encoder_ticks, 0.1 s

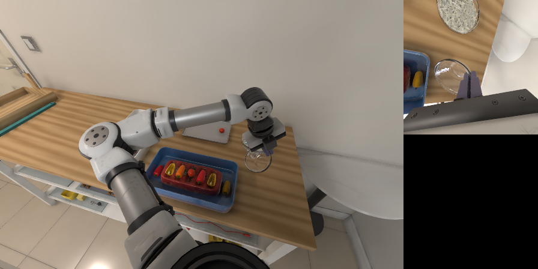R joints -62 95 75 127 79 72 84, 659 -99 146, 21 -39 -90, 44 -78 44, 3. Torso joints 674. Base. Head 16 43. Camera 250 22 561, 70 20 -68, 27 -96 0
1343,3132,2907,3490,2950,2869,3004,3,674,0,0,2048,2226,2537

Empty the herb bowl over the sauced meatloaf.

1486,3204,2953,3398,2927,2932,2954,0,674,0,0,2048,2225,2536
